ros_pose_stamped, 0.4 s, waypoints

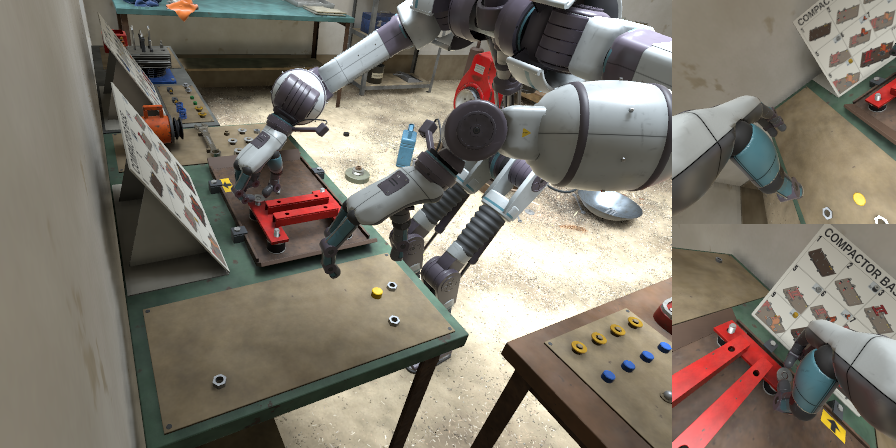R 705 26 57, 0 0 -100, 96 27 0, 11, tips 24 35 134, 26 78 135, 8 55 86. L 650 419 175, 0 0 -100, -100 9 0, 97, tips 22 0 153, 33 -117 155, 9 -116 155. Base. Camera 979 856 608, -42 -70 -57, -89 44 12
right_pose: {position: {x: 0.7047, y: 0.0257, z: 0.0572}, orientation: {x: 0.602, y: 0.798, z: 0.000, w: 0.003}}
right_gripper: {position: 0.0115}
right_thumb: {thumb_x: 0.0239, thumb_y: 0.0346, thumb_z: 0.1337}
right_index: {index_x: 0.0262, index_y: 0.0782, index_z: 0.1352}
right_middle: {middle_x: 0.0085, middle_y: 0.0547, middle_z: 0.0858}
left_pose: {position: {x: 0.6497, y: 0.4186, z: 0.1754}, orientation: {x: 0.676, y: -0.737, z: -0.001, w: 0.002}}
left_gripper: {position: 0.0966}
left_thumb: {thumb_x: 0.0218, thumb_y: 0.0004, thumb_z: 0.1532}
left_index: {index_x: 0.0334, index_y: -0.1167, index_z: 0.1546}
left_middle: {middle_x: 0.0089, middle_y: -0.1165, middle_z: 0.1545}
base: {forward: 0.0000, left: 0.0000, turn_left: 0.000}

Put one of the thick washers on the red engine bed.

right_pose: {position: {x: 0.7048, y: 0.0257, z: 0.0477}, orientation: {x: 0.602, y: 0.798, z: 0.000, w: 0.003}}
right_gripper: {position: 0.0086}
right_thumb: {thumb_x: 0.0240, thumb_y: 0.0357, thumb_z: 0.1332}
right_index: {index_x: 0.0261, index_y: 0.0758, index_z: 0.1341}
right_middle: {middle_x: 0.0085, middle_y: 0.0547, middle_z: 0.0856}
left_thumb: {thumb_x: 0.0219, thumb_y: 0.0007, thumb_z: 0.1531}
left_index: {index_x: 0.0334, index_y: -0.1165, index_z: 0.1546}
left_middle: {middle_x: 0.0087, middle_y: -0.1162, middle_z: 0.1545}
